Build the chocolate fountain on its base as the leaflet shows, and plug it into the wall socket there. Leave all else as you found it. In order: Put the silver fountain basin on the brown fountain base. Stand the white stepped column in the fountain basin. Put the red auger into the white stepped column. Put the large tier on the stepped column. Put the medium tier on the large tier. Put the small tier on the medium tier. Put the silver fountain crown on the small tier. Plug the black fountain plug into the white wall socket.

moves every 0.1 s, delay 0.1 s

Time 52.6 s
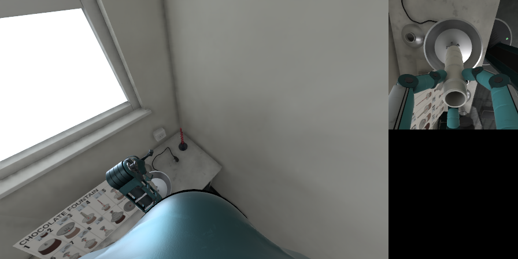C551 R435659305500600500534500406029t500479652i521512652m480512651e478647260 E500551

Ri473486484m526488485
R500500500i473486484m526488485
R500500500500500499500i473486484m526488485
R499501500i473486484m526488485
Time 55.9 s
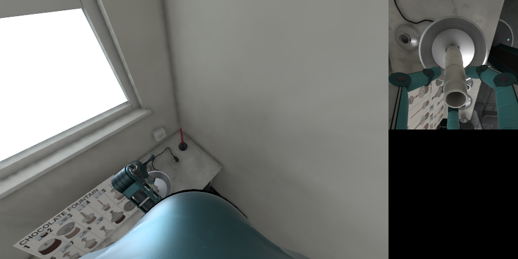C551 R434671305502600500534499406046t500469652i528516652m473516653e484649255 E500551

R500477500
R500469502t500502500i498499500m503498500
R501465510501502501500t500505500i493496500m505497500
R503468519501504501500i496498500
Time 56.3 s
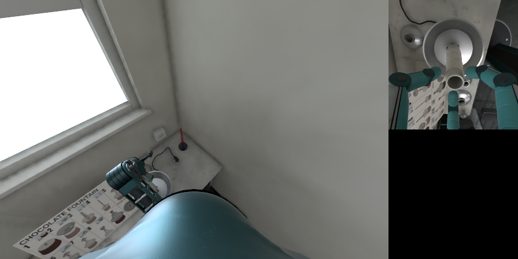C551 R434660306501600501534500406044t500470652i527515652m474515653e479648259 E500551

R506476530502506501500t500504500i496498500m505497500
R508485540502509501500t500504500i496498500m505497500
R511492547502511501500t500501500i499499500m501499500
R514496550501512501500t500506498i492495497m508496497
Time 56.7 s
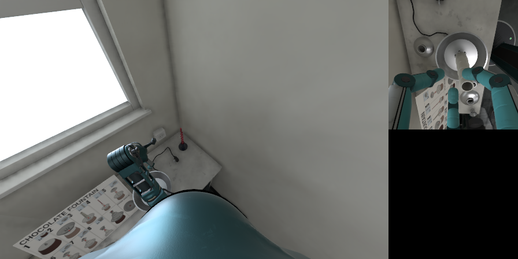C551 R437651320499600503524503403032t500476652i521512652m480512653e473644269 E500551

R516498550501513500500t500502500i498499500m501499500
R517498550500513499500t500505498i493496497m508495497
R518498550500514499500t500512495i485492492m515491492
R518498549499514500500t500499501i502501501m498501501
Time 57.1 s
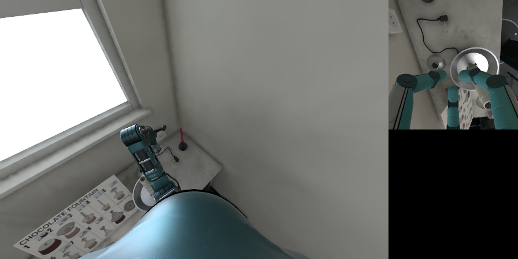C551 R444650341500600503505503400020t500480651i516509651m485509651e472639281 E500551

R519497549499514500500
R519497548500513499500
R517498543500512499500
R514498536500510499500
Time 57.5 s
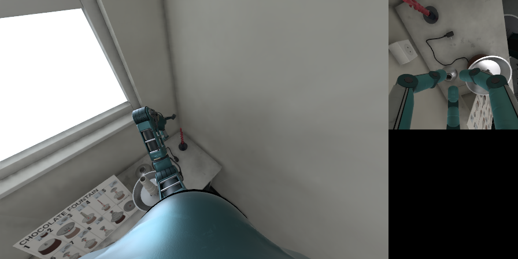C551 R452649362501600500485501401025t500478652i518510652m482510652e472631294 E500551

R510498525500507500500
R506499514500504500500
R502499506501502500500
hold
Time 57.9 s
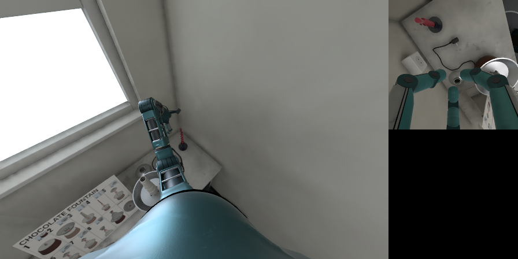C551 R456648371501600499476499403026t500478652i519511652m482511652e473625302 E500551

hold
hold
R500501500
R500505500e500504500
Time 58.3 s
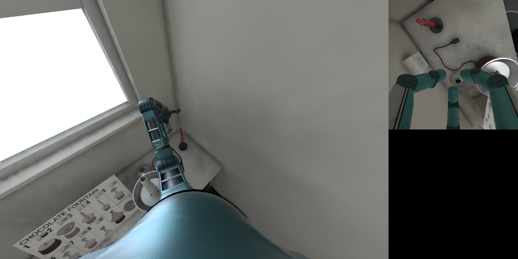C551 R456648371502600500476500403026t500478652i519511652m482511652e473625302 E500551

R500513500e500512500
R500520500e500519500
R500525500e501523499
R500526500e501523499
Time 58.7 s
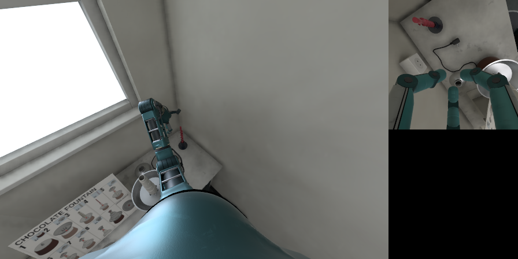C551 R456649371502600500476500403026t500478652i519511652m482511652e473624302 E500551

R500524500e501522499
R500521500e500521500
R500519500e500520501
R500514500e499518502
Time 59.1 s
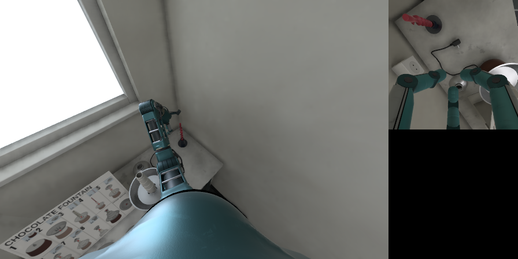C551 R456650371502600500476500403026t500478652i519511652m482511652e473624301 E500551

R500507500e499512502
hold
hold
hold
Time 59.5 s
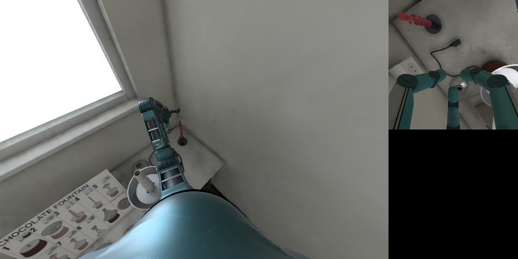C551 R456648371501600500476500403026t500478652i519511652m482511652e473625302 E500551

hold
R503500504500501500500
R506499510500502500500
R511496520500504500500
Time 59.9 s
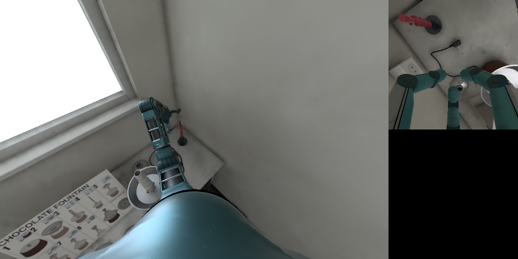C551 R457648373502600500475500403026t500478652i519511652m482511652e473624303 E500551

R515494528500507500500
R520493536500509501500
R523493541500509501500
R524494540500509501500
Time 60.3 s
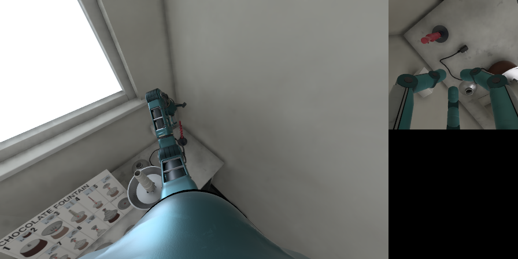C551 R464646385501600499465500406027t500478652i519511652m482511652e475617310 E500551

R522497535501508500500
R518503527501507500500
R512507519501505500500
R506509510
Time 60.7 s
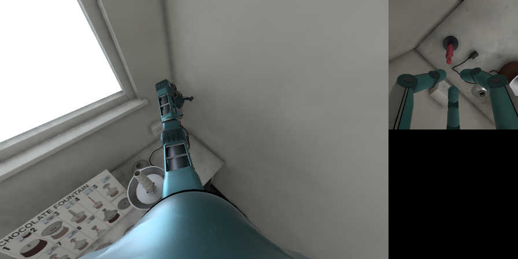C551 R472646399500600498454499411027t500478652i519511652m482511652e479603320 E500551

R502509504501501500500
hold
R500502500
hold
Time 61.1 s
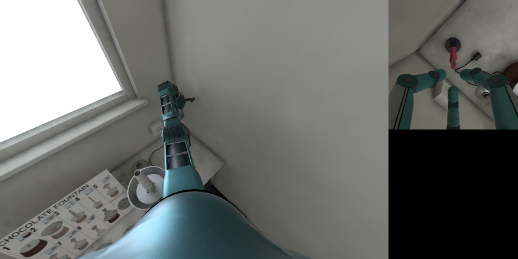C551 R473649401500600499453499412027t500478652i519511652m482511652e479600322 E500551

hold
R500503500
R501507500
R501513499501500500500
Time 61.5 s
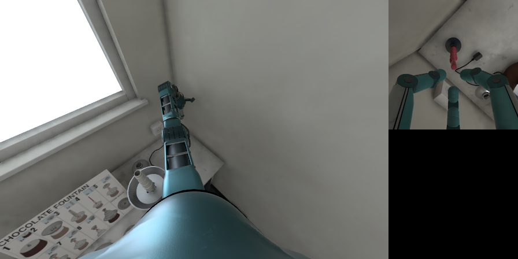C551 R473650401500600499453500412027t500478652i519511652m482511652e479600322 E500551

R501518499
R500522499
R500522500
R500519500
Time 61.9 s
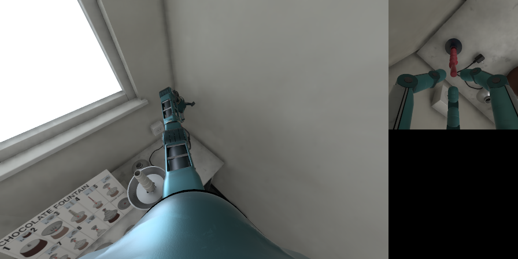C551 R473658400500600500453500412027t500478652i519511652m482511652e480603320 E500551

R500514500
R500509500
R500505500
hold
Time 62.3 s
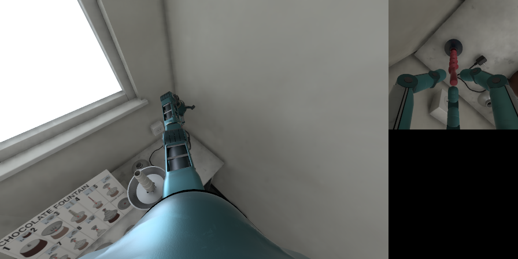C551 R473663400500600500453500412027t500478652i519511652m482511652e480603320 E500551

hold
Rt500503500i498499500m502499500
Rt500505500i496498500m504497500
Rt500505500
Rt500505500i496498500m505497500
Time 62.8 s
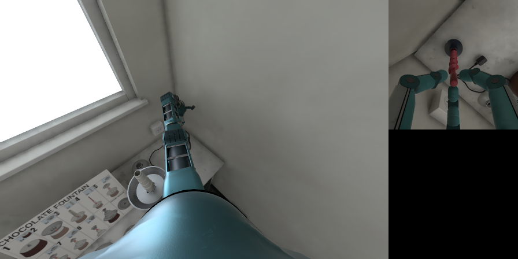C551 R473663400500600500453500412021t500481652i517510652m484509653e480603320 E500551

Rt500505500i496498500m505497500
Rt500505500i496498500m505497500
Rt500505500i496498500m505497500
Rt500501500i498499500m501499500
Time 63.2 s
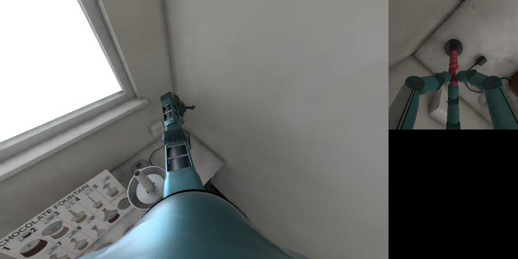C551 R473663400500600500453500412011t500487653i513508653m489507653e480603320 E500551

Rt500507496i490494495m510494494
Rt500515491i481489487m520489486
Rt500521487i474485480m526485479
Rm525485480
Ri476486482m525486481
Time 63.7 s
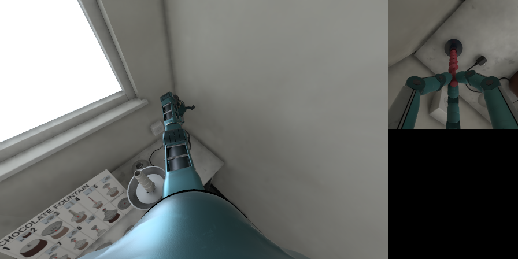C551 R473663400500600500453500412007t500489652i511507652m491505652e480603320 E500551

Rt500519489
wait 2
R500497500
R500492500
R500484499
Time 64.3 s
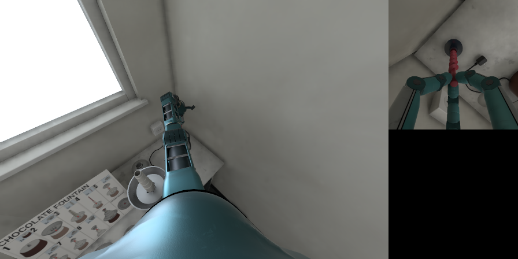C551 R473663400500600500453500412006t500489651i511507652m491505652e480603320 E500551

R500474499
R500464499
R500456499
R501452495
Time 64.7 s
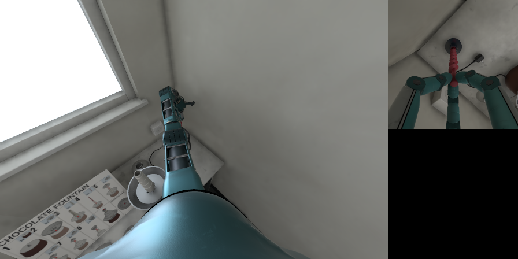C551 R473652400500600501453501412006t500489651i511507652m491505652e480603320 E500551

R501450490
R502448486
R503447484
R504447482
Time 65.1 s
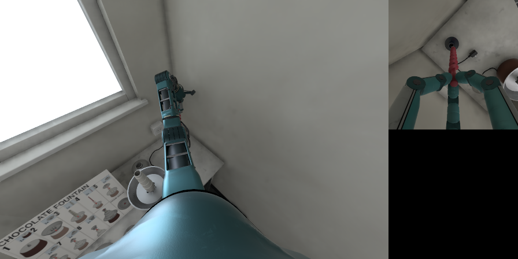C551 R474631396500600501453501412006t500489651i511507652m491505652e479601321 E500551

R505447482
R505451483
R505458486
R504471490
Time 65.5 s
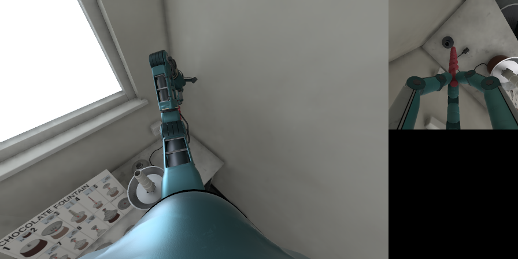C551 R476609389500600501453501412006t500489651i511507652m491505652e479595324 E500551

R503482494
R502492497
hold
R500500500
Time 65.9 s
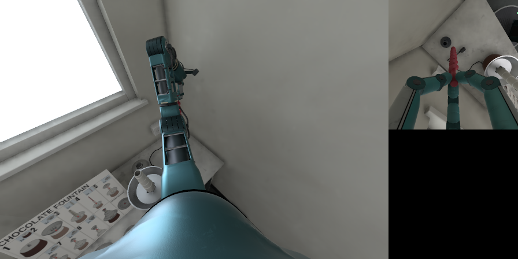C551 R477600386500600501453501412006t500489651i511507652m491505652e479590325 E500551

hold
B500500501
B497500505
B492500515
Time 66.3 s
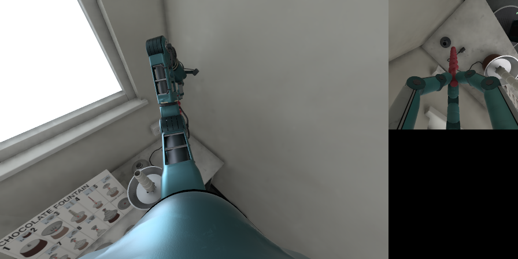C551 R477600386500600500453500412006t500489651i511507652m491505652e479590325 E500551

B486500529
R498498497 B480499544
B475498556
B470498567
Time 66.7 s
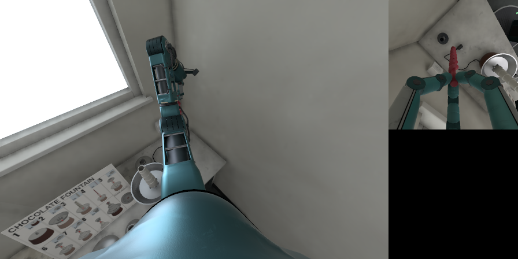C551 R477601386500600500453500412006t500489651i511507652m491505652e478590325 E500551

R498499498 B466497575
B462496583
B459495588
Ri475485481m524487482 B457495589
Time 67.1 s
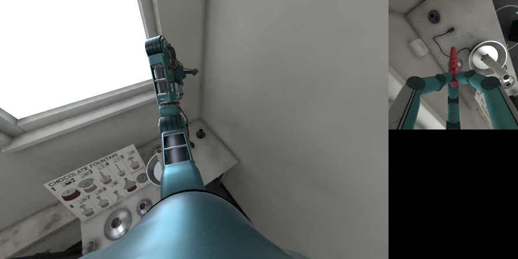C551 R476601386500600500453500412006t500489651i511507652m491505652e478590325 E500551

R500499498 B457495588
B456494588
B456494586
B458495579
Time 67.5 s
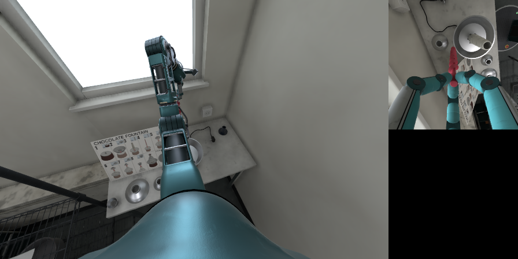C551 R476600386500600500453500412006t500489651i511506652m491505652e479590325 E500551

B460495573
B463495567
R502500501 B467496559
B472496548
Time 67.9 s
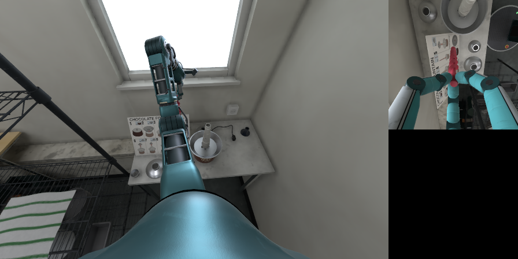C551 R476600386500600500453500412006t500489651i511506652m491505652e479590326 E500551

B477497539
R502501502 B482497529
R503501502 B488498518
B494498510
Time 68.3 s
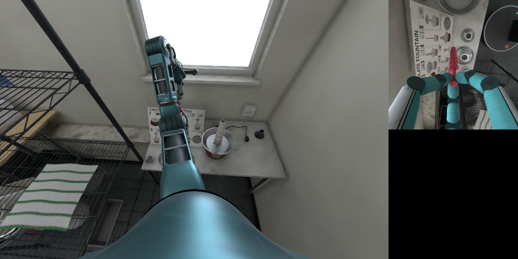C551 R477600386500600501453501412006t500489651i511506652m491505652e479590326 E500551

R502501502
hold
hold
hold
